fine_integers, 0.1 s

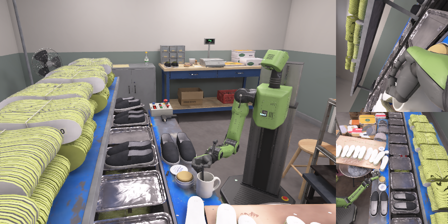R 678 -147 808, 79 59 15, 61 -79 -10, 0, tips 18 35 106, 20 54 108, 6 45 63, -10 43 56. Camera 1469 213 1402, -77 -54 -35, -58 82 0
67811,-14725,80825,-16898,-4679,-19029,0,1833,3535,10618,1968,5421,10785,619,4536,6287,-1012,4347,5601

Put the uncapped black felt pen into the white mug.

67814,-14734,79812,-16917,-4688,-19017,6,1921,3946,10428,1982,4986,10611,621,4546,6290,-1011,4356,5604
